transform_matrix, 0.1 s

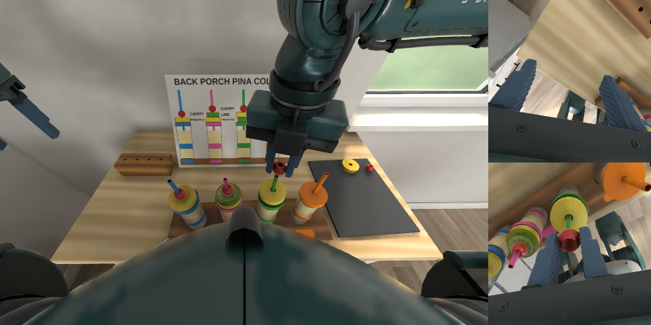R 282 -61 250, 1 -1 -100, -27 -96 0, 23. L 338 413 269, -1 0 -100, 42 -91 0, 71. Base. Head 0 50. Camera 106 0 471, 64 0 -77, 0 -100 0
right matrix: 0.963 -0.269 0.009 0.282 -0.269 -0.963 -0.005 -0.061 0.010 0.003 -1.000 0.250; gripper: 0.023
left matrix: 0.907 0.422 -0.007 0.338 0.422 -0.907 0.001 0.413 -0.006 -0.004 -1.000 0.269; gripper: 0.071
base: 0.000 0.000 0.000
head: 0.002 0.872

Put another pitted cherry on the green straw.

right matrix: 0.963 -0.269 0.008 0.281 -0.269 -0.963 -0.004 -0.059 0.009 0.002 -1.000 0.235; gripper: 0.017
left matrix: 0.907 0.422 -0.007 0.339 0.422 -0.907 0.002 0.412 -0.006 -0.004 -1.000 0.269
